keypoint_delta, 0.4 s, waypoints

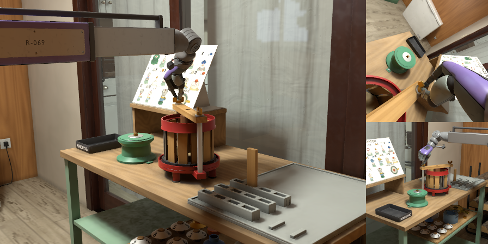R -22 205 1477, 22 96 19, -66 0 75, 0, tips 16 40 119, 16 59 121, 6 33 79, -8 30 71, -17 31 62. Base. Camera 456, 0 20 98, 100 2 0

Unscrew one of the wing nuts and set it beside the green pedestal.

R496499505506500492492500509t499486502i499513501m500502505r500501504l499502505 B500500500
